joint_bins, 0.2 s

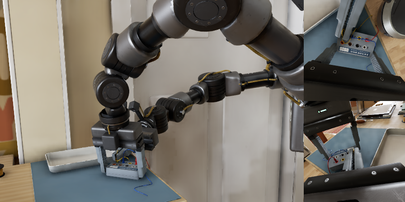R joints 84 -21 -106 53 0 10 -89, 536 383 37, 9 96 -26, 100 -9 0, 4. L joints -42 133 23 102 -47 32 54, 501 424 21, 2 -20 -98, -100 -10 0, 90. Torso joints 451. Camera 147 992 297, 42 -89 -16, -90 -43 -2

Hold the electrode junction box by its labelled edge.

128 128 128 128 128 128 128 0 128 128 128 128 128 128 128 185 128
